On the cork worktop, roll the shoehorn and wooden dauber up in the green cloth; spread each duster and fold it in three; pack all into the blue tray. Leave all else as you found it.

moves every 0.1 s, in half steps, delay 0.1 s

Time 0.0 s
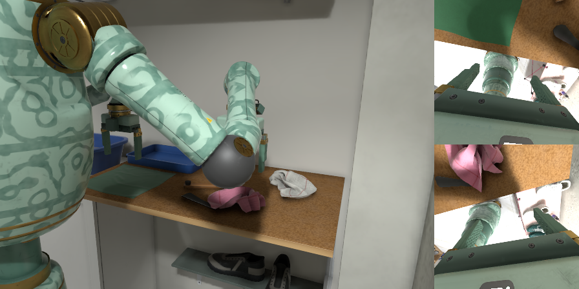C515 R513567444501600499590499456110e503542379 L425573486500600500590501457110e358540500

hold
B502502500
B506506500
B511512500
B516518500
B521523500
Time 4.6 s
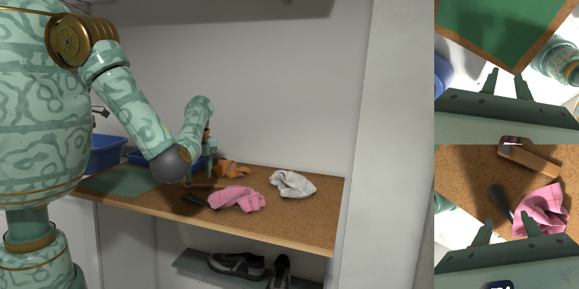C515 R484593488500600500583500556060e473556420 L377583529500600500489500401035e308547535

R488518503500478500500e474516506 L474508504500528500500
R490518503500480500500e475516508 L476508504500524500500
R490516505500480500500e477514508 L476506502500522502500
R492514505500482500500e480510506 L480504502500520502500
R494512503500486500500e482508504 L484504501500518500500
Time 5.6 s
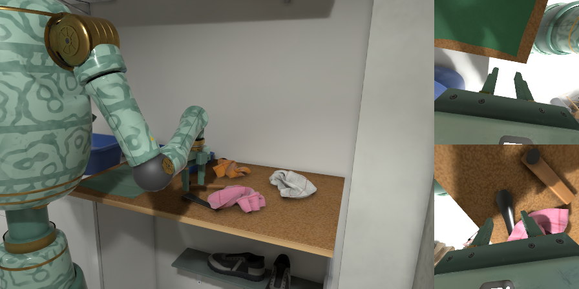C515 R481600490500600500564500577060e462562422 L368586531500600500457500410035e298548529

R500500500
R500502500
R500510500
R500520500e474512504
R500530500e459518510
R502534500502500498500e451518512
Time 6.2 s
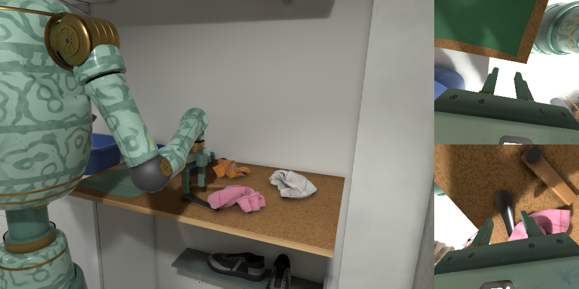C515 R481603490499600500564501577060e460563423 L368586531500600500457500410035e298548529

R502536500e451516514
R500534500e459512514
R500530500e469510513
R502522500e475506510
R500512500e485504507
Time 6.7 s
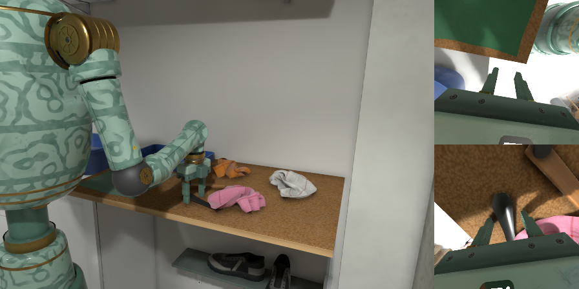C515 R481612490500600500564500577060e448567426 L368586531500600500457500410035e298548529

L500500500
hold
hold
R500512500502500500497
hold
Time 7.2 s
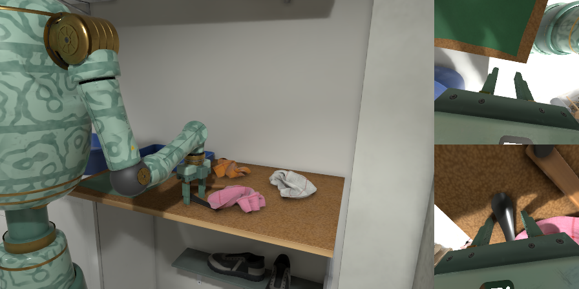C515 R481612490500600499564500577059e448568427 L368586530500600500457500410035e298548529

R500512500502500500497
hold
R500512500502500500497
hold
R500512502502500500497
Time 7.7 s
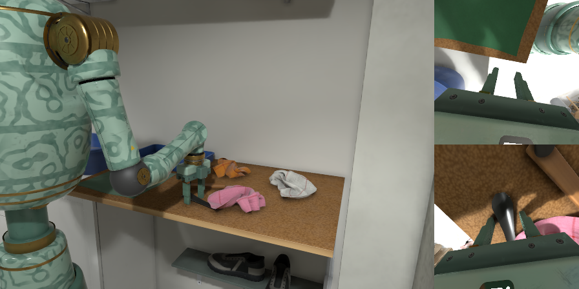C515 R481612490500600499564500577054e448568427 L367586530500600500457500410035e298548529

hold
R502512502502500500497
hold
R502512502502500500497
hold
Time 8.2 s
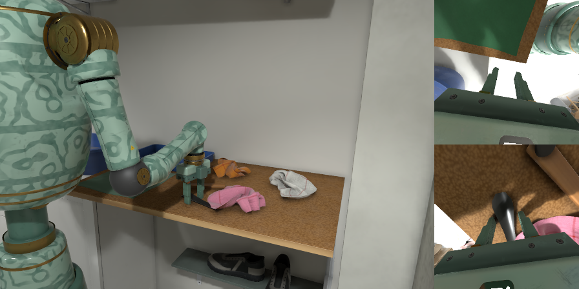C515 R481612489501600499564500577049e448568427 L367586530500600500457500410035e298548529

R502512502502500500497
hold
R502512502502500500497
hold
R502512504502500500497
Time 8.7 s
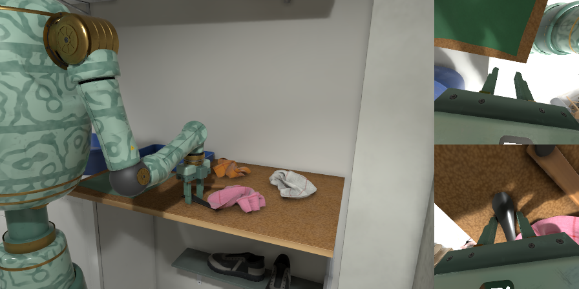C515 R481612489501600499564500577043e448568427 L367586530500600500457500410035e298548529

hold
R500512504502500500497
hold
R502512504502500502497
hold
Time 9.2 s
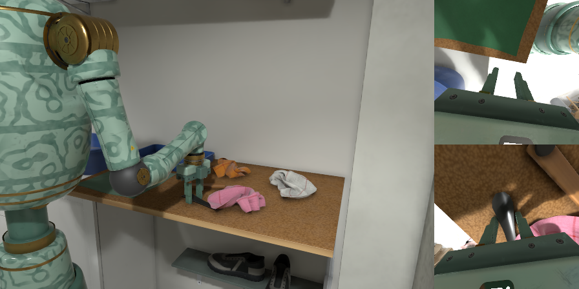C515 R481612489501600499564500577038e448568427 L367586530500600500457500410035e298548529

R500512502502500500497
hold
hold
hold
R497506506502500500497
R491502511
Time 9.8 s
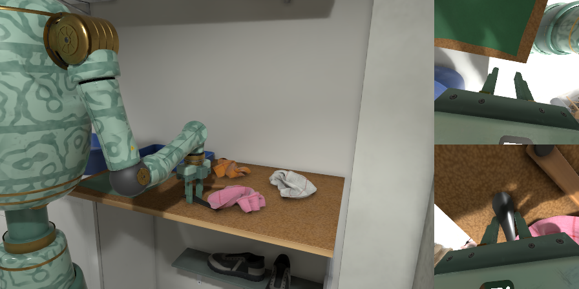C515 R481612489501600499564500577034e448568427 L367586530500600500457500410035e298548529

R485498515502500500497
R479492518
R478490520502500500497
R476490522
R468492527
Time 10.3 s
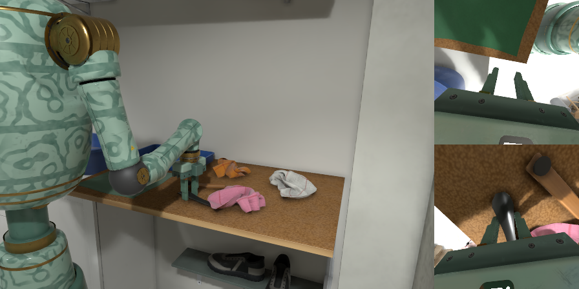C515 R477611494501600500564500577034e446568429 L368586531500600500457500410035e298548529

R462494529500498500500
R457496532e492500521
R455496534500498500500
R450492530500496502500
R446486527500496502500
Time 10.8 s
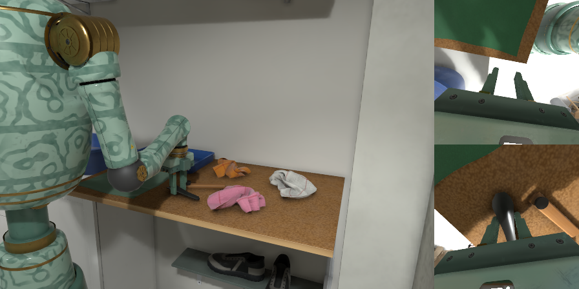C515 R466609502501600500563500578034e443568435 L368586531500600500457500410035e298548529

R440476529502494500500
R436468528502490500500
R432466528500486500500e510494525
R430470528500486500500e513494529
R432480528500488500500e497494530
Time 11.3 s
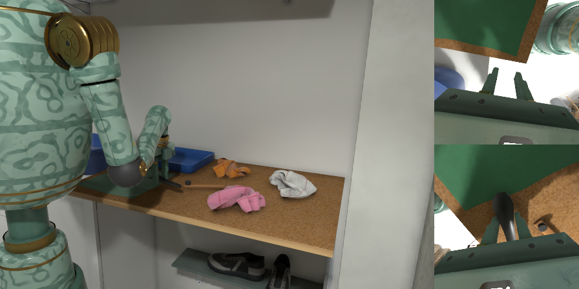C515 R448602510501600501556499583034e442568440 L368586531500600500457500410035e298548529

R432490530500490502500
R430498530500492502500
R428502530500494500500
R428504530500494500500
R429504532500494500500e459494532
